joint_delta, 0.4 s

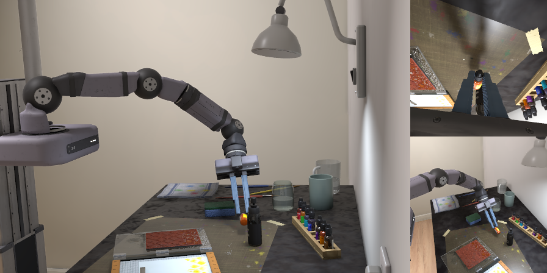R joints -34 81 47 -41 68 132, 587 150 55, 23 -58 -78, 96 25 9, 16. Torso joints 860. Camera 958 -1410 524, -29 95 -15, 96 28 -5

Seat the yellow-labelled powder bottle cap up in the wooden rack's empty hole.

R570414578575392544496
